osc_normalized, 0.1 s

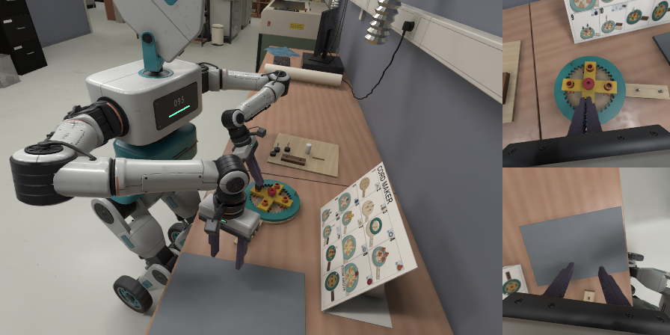R 484 -262 141, 0 0 -100, -100 1 0, 60. L 398 120 80, 43 9 -90, 20 -98 0, 3. Base. Camera 690 -639 730, -32 74 -59, 89 45 8

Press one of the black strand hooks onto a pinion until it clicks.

[0.000, 0.000, 0.000, 0.000, 0.000, 0.000, 0.07, 0.000, -0.003, -0.004, 0.000, 0.000, -0.102, 1.00, 0.000, 0.000, 0.000]
